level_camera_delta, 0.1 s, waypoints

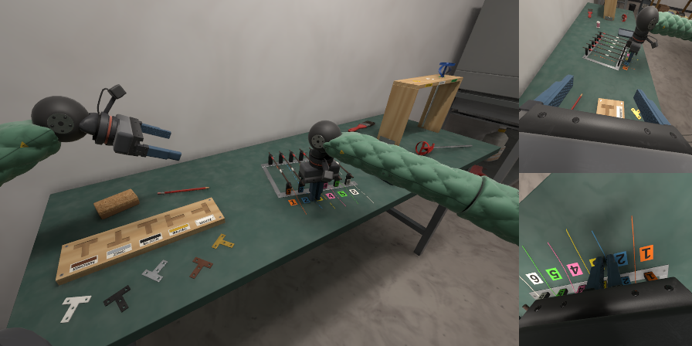R 180 461 591, 0 100 0, -97 0 -23, 8. L -225 248 531, 76 46 45, 47 8 -88, 110. Camera 1278, 0 53 85, 100 0 0

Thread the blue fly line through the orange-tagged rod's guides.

R499503500500501500501 L500500500500500500500
